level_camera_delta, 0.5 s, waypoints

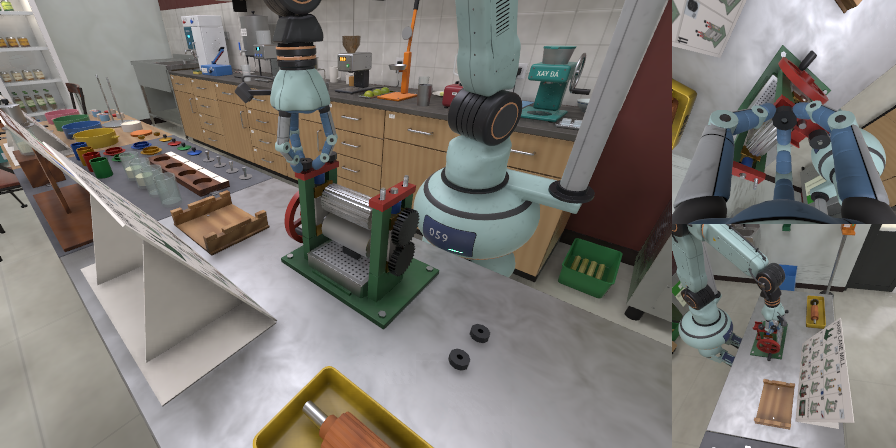R -58 197 535, 1 100 1, 56 -1 83, 23, tips 0 -19 146, 17 10 146, -17 10 146. Base. Camera 424, -1 52 85, 100 1 0

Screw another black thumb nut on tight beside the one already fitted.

R499500500500434500507t500496500i503501500m497501500 B500500500
